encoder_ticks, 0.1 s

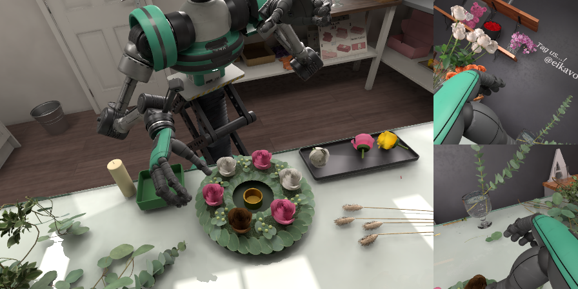R joints 7 43 10 128 14 -64 89, 552 -351 1029, 73 31 -61, 53 -81 22, 78, tips 15 1 125, 21 93 126, 4 94 125, -12 94 122, -28 95 107. L joints 51 17 -38 134 -3 -67 106, 487 -40 1255, 54 -84 -9, -80 -47 -37, 96, tips 15 12 123, 21 -106 124, 4 -106 125, -13 -107 122, -28 -104 102. Torso joints 241. Camera 892 -459 1428, -68 34 -66, 54 83 -13
2132,2537,2157,3509,2203,1314,3064,78,15,1,125,21,93,126,4,94,125,-12,94,122,-28,95,107,2632,2236,1620,3570,2008,1286,3256,96,15,12,123,21,-106,124,4,-106,125,-13,-107,122,-28,-104,102,241

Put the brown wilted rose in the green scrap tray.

2172,2589,2120,3450,2317,1339,2985,70,15,2,124,21,91,125,4,91,125,-12,92,122,-28,94,108,2632,2236,1620,3570,2009,1286,3256,96,15,12,123,21,-106,124,4,-106,125,-13,-107,122,-28,-104,102,241
